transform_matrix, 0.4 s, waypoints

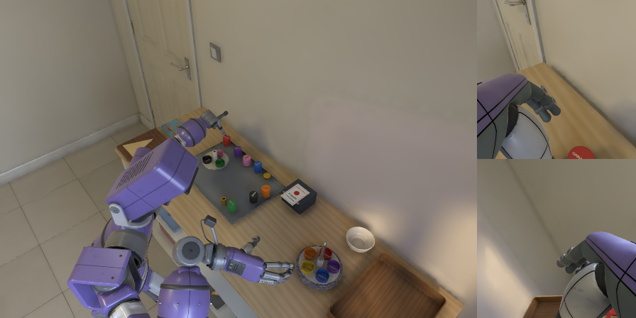R 469 -122 517, 60 63 -49, 74 -67 4, 96, tips 15 -12 123, 21 106 124, 4 106 125, -13 107 122. L 187 841 131, 37 22 -90, 52 -85 0, 71, tips 15 -4 124, 23 -90 125, 6 -90 125, -10 -40 66. Base. Camera 444 -614 1324, -8 72 -69, 100 9 -2
right matrix: 0.304 0.739 0.602 0.469 0.382 -0.673 0.633 -0.122 0.873 0.037 -0.487 0.517; gripper: 0.096; thumb: 0.015 -0.012 0.123; index: 0.021 0.106 0.124; middle: 0.004 0.106 0.125; ring: -0.013 0.107 0.122
left matrix: 0.766 0.525 0.372 0.187 0.475 -0.851 0.224 0.841 0.434 0.005 -0.901 0.131; gripper: 0.071; thumb: 0.015 -0.004 0.124; index: 0.023 -0.090 0.125; middle: 0.006 -0.090 0.125; ring: -0.010 -0.040 0.066
base: 0.000 0.000 0.000

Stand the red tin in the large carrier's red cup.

right matrix: 0.308 0.738 0.600 0.469 0.380 -0.674 0.634 -0.122 0.872 0.034 -0.488 0.517
left matrix: 0.766 0.526 0.370 0.191 0.474 -0.850 0.229 0.841 0.435 0.000 -0.901 0.096; gripper: 0.072; thumb: 0.015 -0.003 0.124; middle: 0.006 -0.089 0.125
